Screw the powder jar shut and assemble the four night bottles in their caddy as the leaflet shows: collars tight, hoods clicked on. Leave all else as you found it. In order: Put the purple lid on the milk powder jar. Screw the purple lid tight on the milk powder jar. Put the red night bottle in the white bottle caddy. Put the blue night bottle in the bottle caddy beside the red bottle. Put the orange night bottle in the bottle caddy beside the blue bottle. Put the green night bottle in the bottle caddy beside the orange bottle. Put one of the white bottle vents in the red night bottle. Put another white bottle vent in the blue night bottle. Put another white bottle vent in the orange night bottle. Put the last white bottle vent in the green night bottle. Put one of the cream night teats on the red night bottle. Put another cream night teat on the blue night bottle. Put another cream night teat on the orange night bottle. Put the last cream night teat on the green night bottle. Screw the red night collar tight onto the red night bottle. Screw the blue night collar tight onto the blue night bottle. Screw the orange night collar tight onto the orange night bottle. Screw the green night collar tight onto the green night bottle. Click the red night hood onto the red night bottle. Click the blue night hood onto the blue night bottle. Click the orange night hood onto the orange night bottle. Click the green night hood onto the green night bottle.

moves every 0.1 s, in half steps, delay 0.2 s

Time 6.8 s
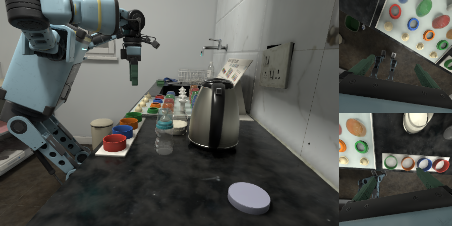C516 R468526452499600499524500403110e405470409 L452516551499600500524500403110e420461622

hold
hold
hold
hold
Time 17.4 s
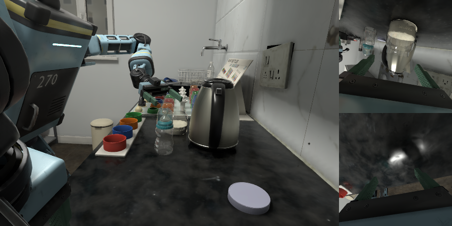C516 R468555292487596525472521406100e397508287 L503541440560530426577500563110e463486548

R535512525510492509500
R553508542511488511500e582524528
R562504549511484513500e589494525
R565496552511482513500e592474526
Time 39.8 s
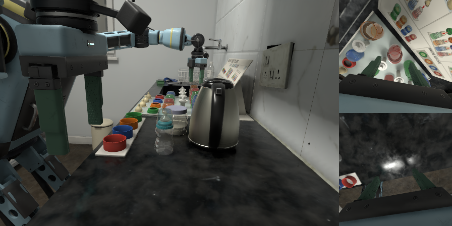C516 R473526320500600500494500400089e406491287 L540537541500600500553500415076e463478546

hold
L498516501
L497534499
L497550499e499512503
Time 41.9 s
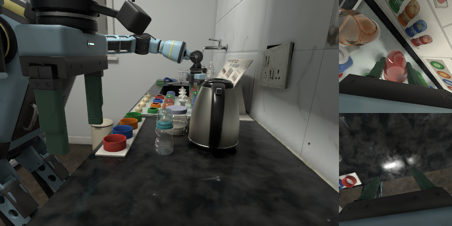C516 R473526320500600500494500400089e406491287 L539556541500600500554500416055e464485547

L492412486
L484406470
L475412452e483450505
L466436430
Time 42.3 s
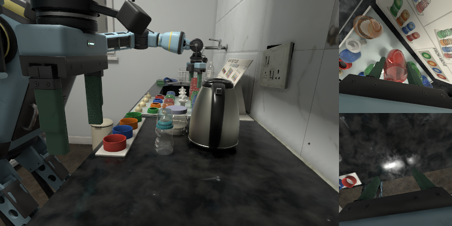C516 R473526320500600500494500400089e406491287 L538539539500600500554500416055e462479548

L458462413
R502498499 L453488407
L451506403
R500500500 L451512401e502486493
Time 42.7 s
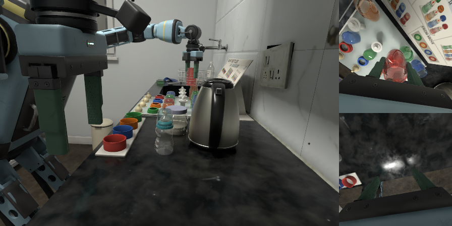C516 R473526320500600500494500400089e406492287 L530527523500600501554500416055e458470550

L451512401e504482488
L451512401
L451514401498502501500
L451514401
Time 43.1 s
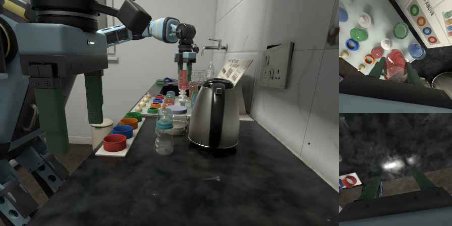C516 R473526320500600500494500400089e406491287 L519529502500600501554501416055e457467549

L453514402498500501500e521486466
L453512402e524484458
L451510401e526482451
L449512402
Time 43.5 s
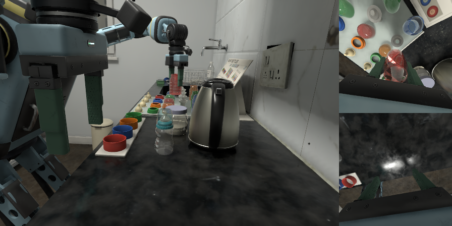C516 R473526320500600500494500400089e406492287 L508532480500600501553500416055e461465543

L451512403
L451512403
L451512403e525486428
L451512403e523486422
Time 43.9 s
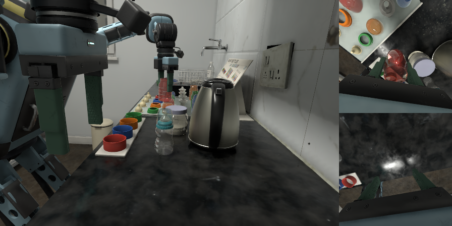C516 R473526320500600500494500400089e406491287 L497535459500600501554501416055e468462530

L451512403498500501500e522492418
L451512403e519496415
L451512403e514498409
L451512403e509500406
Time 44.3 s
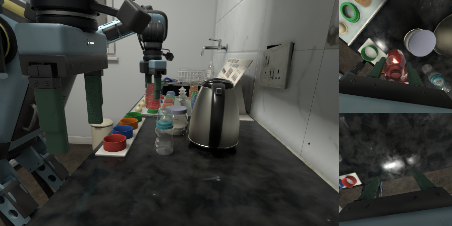C516 R473526320500600500494500400089e406491287 L486538438500600500554500416055e473459513

L451512403e503502404
L451512403
L452510405
L454512410
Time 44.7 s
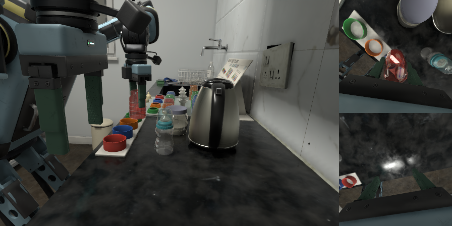C516 R473526320500600500494500400089e406492287 L476540416500600501554500416055e475459492

L460510419
L469508437
L480506459e498526462
L490502480e505526485
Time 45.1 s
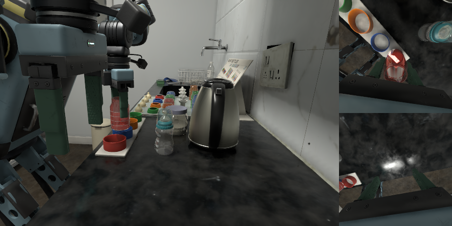C516 R473526320500600500494500400089e406491287 L466543397500600500553500415055e473462472

L498500494
hold
hold
L496514506
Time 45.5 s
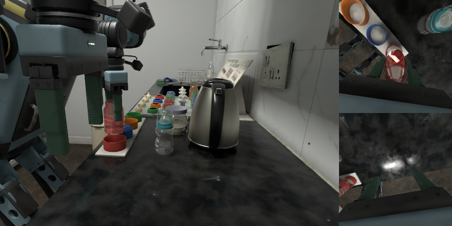C516 R474526320500600500494500400089e406492287 L464543394500600500554500416055e473466468

L493530509
L496542506
L499542503
L500536500
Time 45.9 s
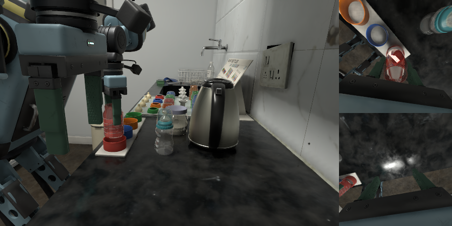C516 R473526320500600500494500400089e406492287 L463547395500600500553500416055e473467468

L500526500
L500520500
L500516500
L500510500
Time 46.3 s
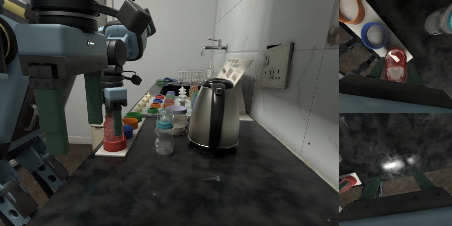C516 R473526320500600500494500400089e406492287 L463555395500600500553500416055e474472467

hold
hold
L500500500
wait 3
L500500500500500500511
hold
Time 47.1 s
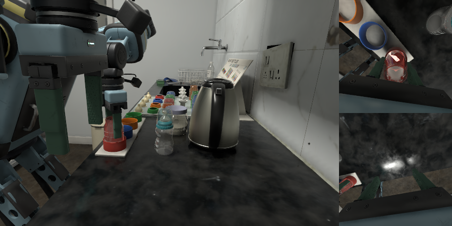C516 R473526320500600500494500400089e406492287 L463556395500600500553500415055e474473466

hold
hold
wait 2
L500480500
L500456500
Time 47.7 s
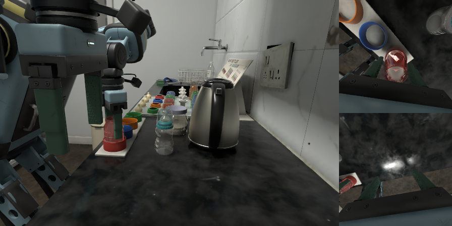C516 R473526320500600500494500400089e406492287 L463556395500600500553500415066e474473466

L500430500
L504416505500500500510
L522424530
L543444556
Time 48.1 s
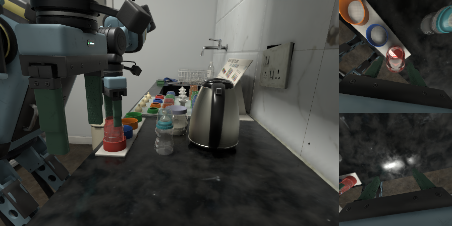C516 R473526320500600500494500400089e406492287 L463545395500600500553500415067e474468468

L558470576
L565488584e512494586
L566500586e509500583
L566502586e506506581
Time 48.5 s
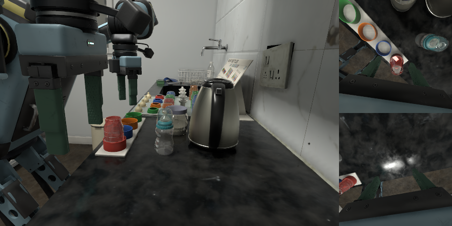C516 R473526320500600500494500400089e406492287 L473534408500600500553500415076e475463481

L566504586e503510580
L568504585e499512575
L568506585e495512571
L567506588
